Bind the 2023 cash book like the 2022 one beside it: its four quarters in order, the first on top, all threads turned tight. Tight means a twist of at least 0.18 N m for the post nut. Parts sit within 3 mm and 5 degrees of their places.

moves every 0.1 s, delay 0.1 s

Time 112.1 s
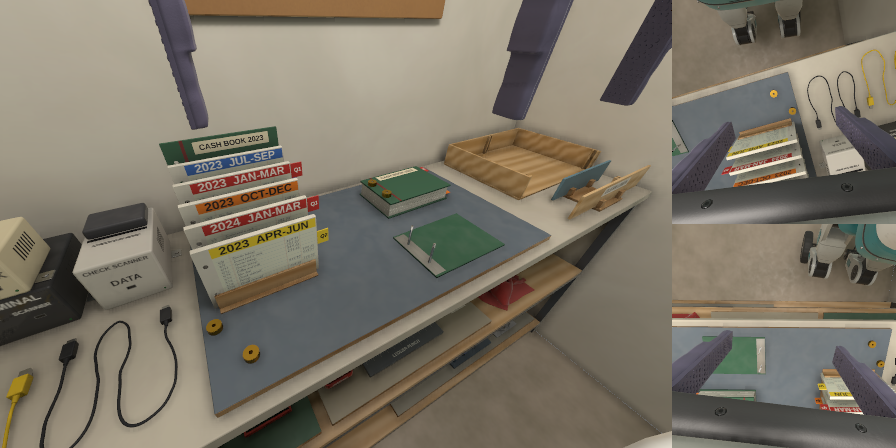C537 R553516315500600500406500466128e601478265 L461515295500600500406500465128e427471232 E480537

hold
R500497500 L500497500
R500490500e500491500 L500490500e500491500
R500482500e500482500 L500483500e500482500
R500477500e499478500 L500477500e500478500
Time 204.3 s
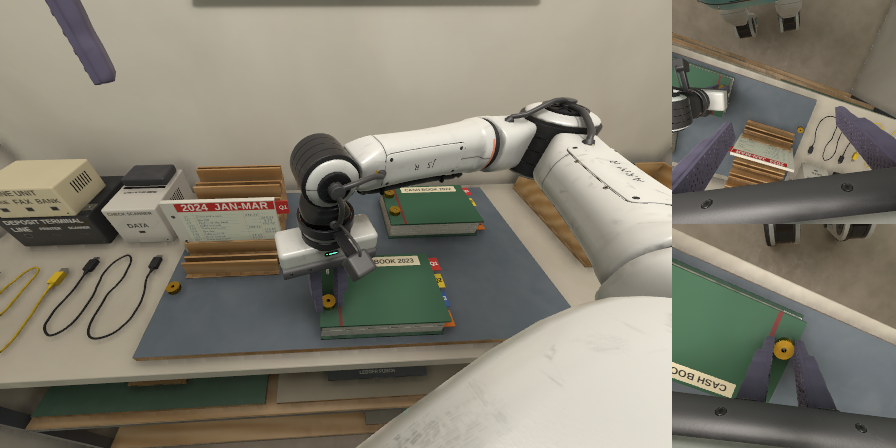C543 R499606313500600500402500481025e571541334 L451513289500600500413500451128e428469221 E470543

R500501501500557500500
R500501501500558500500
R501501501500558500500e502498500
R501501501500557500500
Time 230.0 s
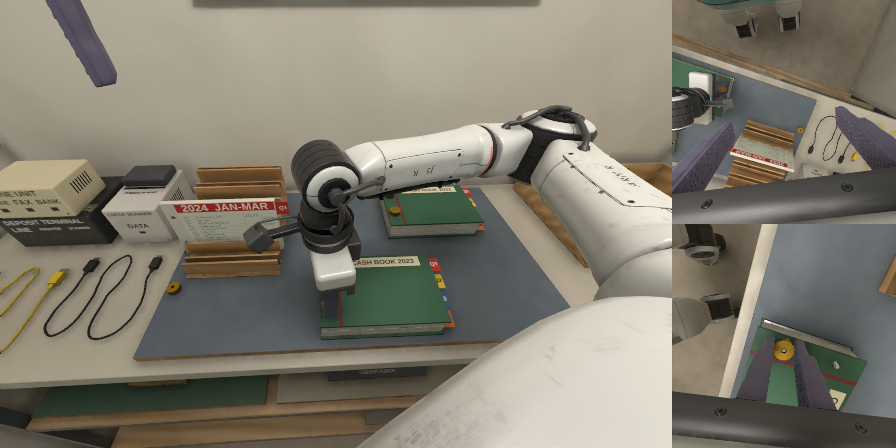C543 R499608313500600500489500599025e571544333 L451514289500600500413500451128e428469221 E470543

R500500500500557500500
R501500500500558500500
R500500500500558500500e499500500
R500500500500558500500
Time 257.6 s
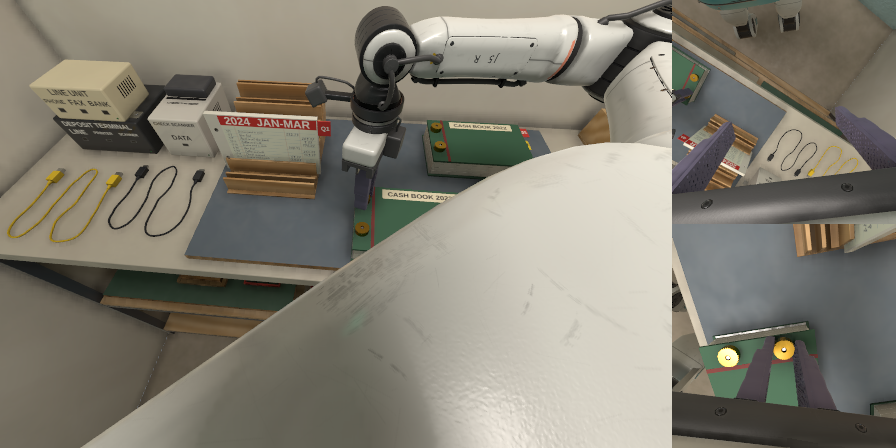C556 R516603334500600500549500587025e591539334 L445509285500600500419500441128e430465215 E463556

R499501500500558500500
R499501500500558500500
R500501500500557500500
R500501500500557500500e500498500
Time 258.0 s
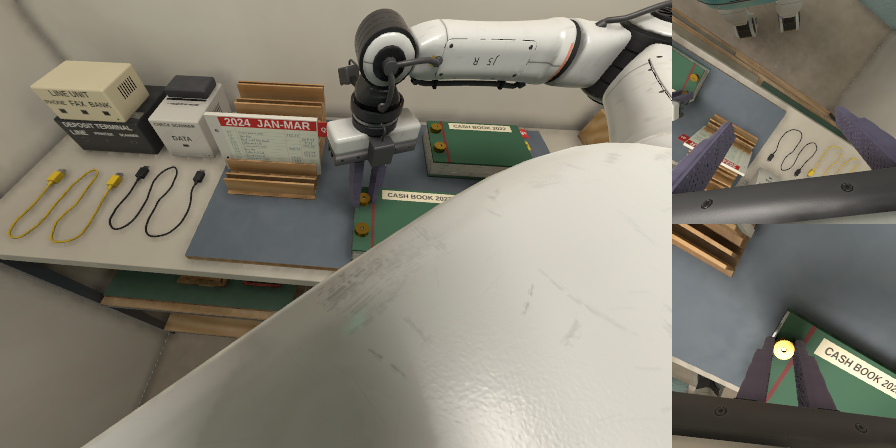C556 R515603334500600500599500517025e591539334 L445509285500600500420500441128e430465215 E463556

R500501500500558500500
R500501500500558500500
R500501500500553500510
R500501500500533500500
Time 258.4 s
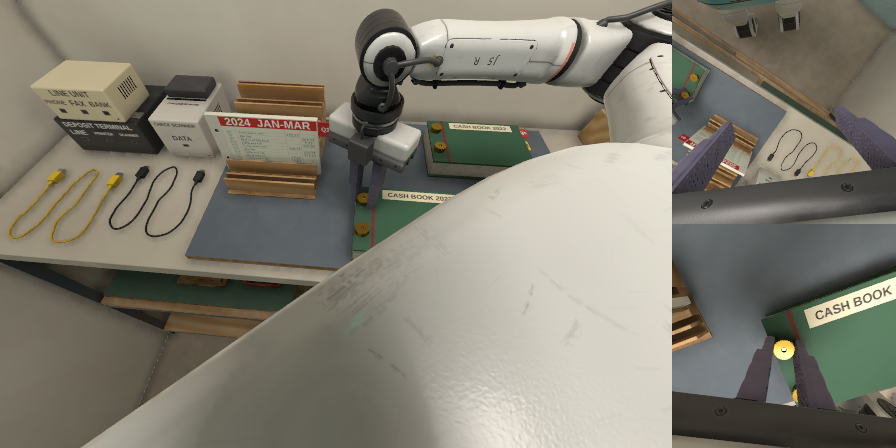C556 R515603334500600500576500435025e591539334 L445509285500600500419500441128e430465215 E463556

hold
hold
R500500500500496500500
R500500500500476500500
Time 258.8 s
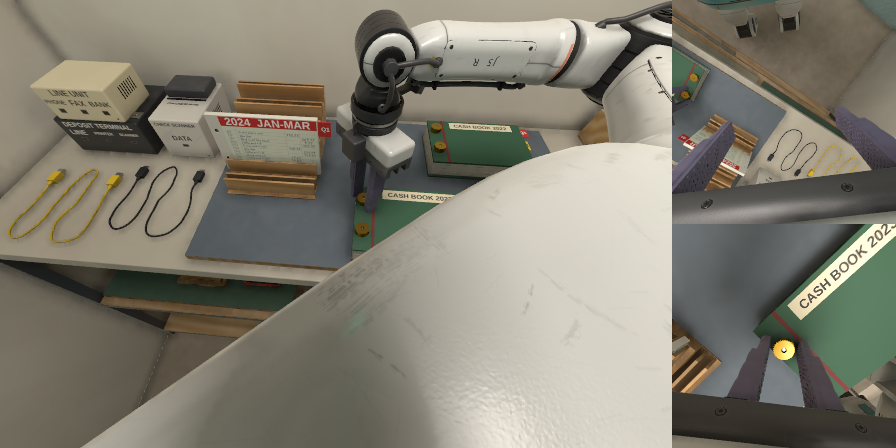C556 R515604334500600500554500416035e591539334 L445509285500600500419500441128e430465215 E463556

R500500500500454500500e501498500
R500500500500444500500
R500499500500443500500
R500499500500443500500
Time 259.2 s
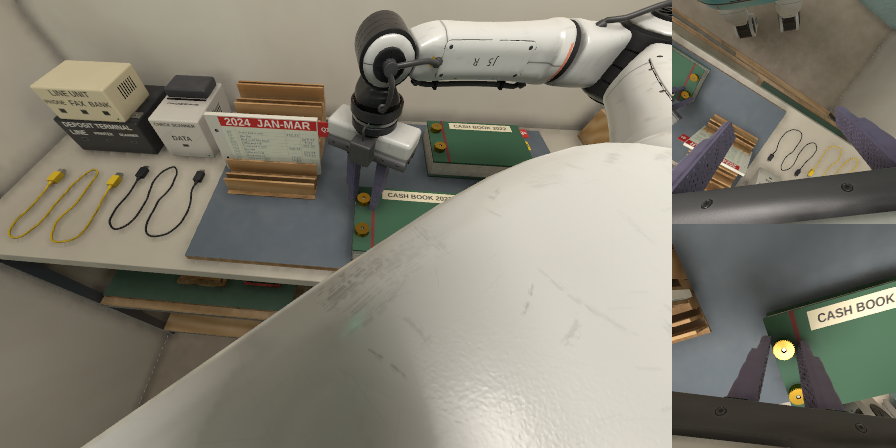C556 R515604334500600500591500460035e591539334 L445509285500600500419500441128e430465215 E463556

R500500500500442500500e501498500
R500501500500442500500
R500500500500443501500
R500500500500443501500
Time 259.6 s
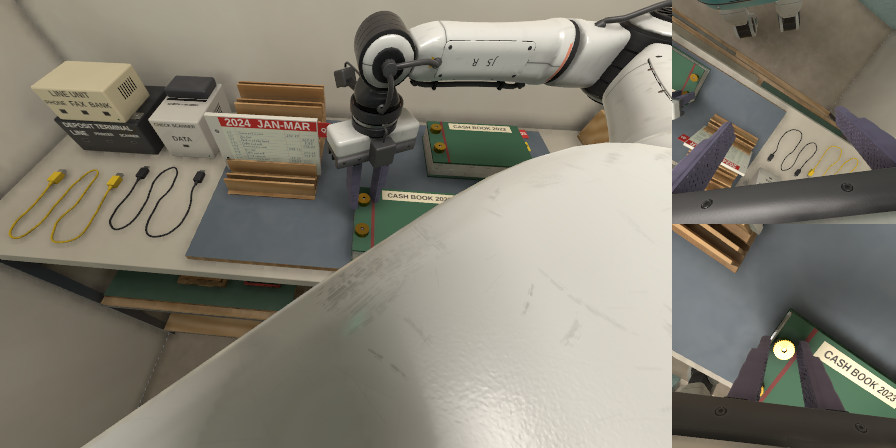C556 R516604334500600500589500545035e591539334 L445510285500600500419500441128e430465215 E463556

R500500500500443500500
R500500500500443500500e498496501
R500500500500442500500
R500499501500442500500
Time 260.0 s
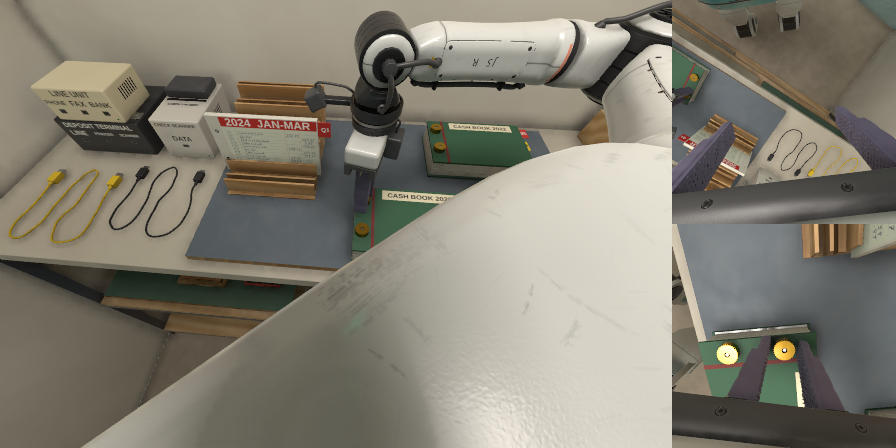C556 R515604334500600500523500597035e591538334 L445509285500600500420500441128e430465215 E463556

R500500500500443500500
R500500500500443500500
R500500500500443500500
R500500500500443500500
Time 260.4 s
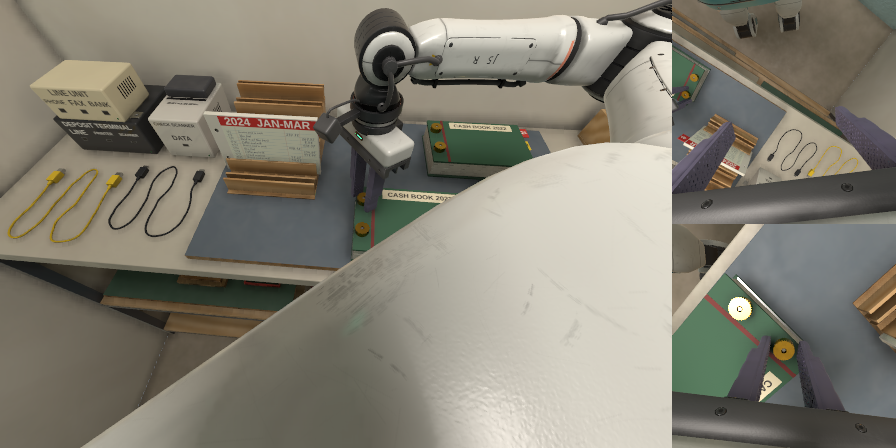C556 R515603334500600500439500579035e591538334 L445509285500600500419500441128e430465215 E463556

R500500500500442500500e502497500
R500500500500442500500
R500500500500443500500
R500500500500443500500
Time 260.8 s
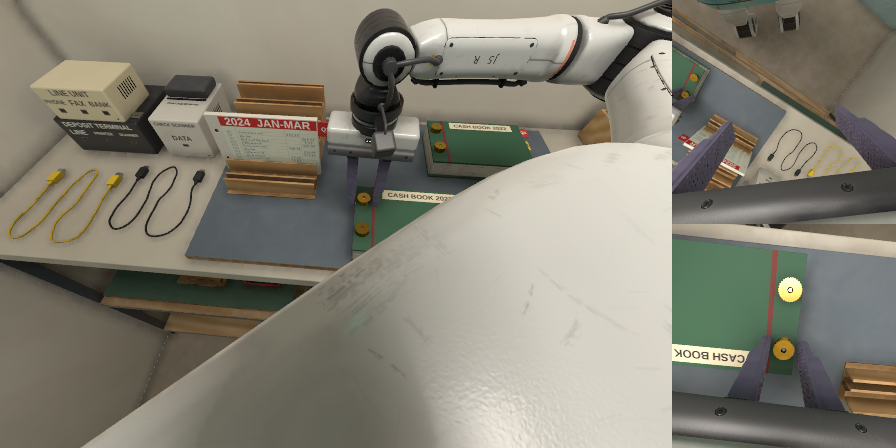C556 R515604334500600500400500504035e591538334 L445509285500600500419500441128e430465215 E463556

R500500500500443500500
R500500500500443500500
R500500500500446500466e501498500
R500500500500467500500
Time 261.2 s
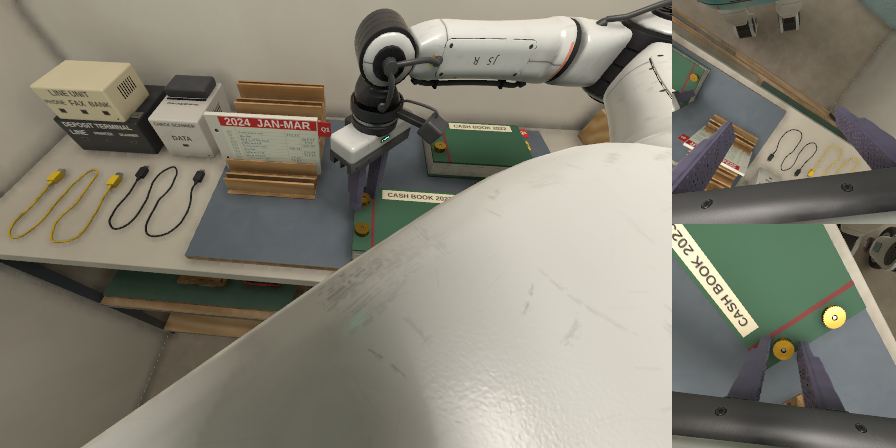C556 R515603334500600500433500426035e591539334 L445509285500600500419500441128e430465215 E463556

R500500500500489500500
hold
hold
hold
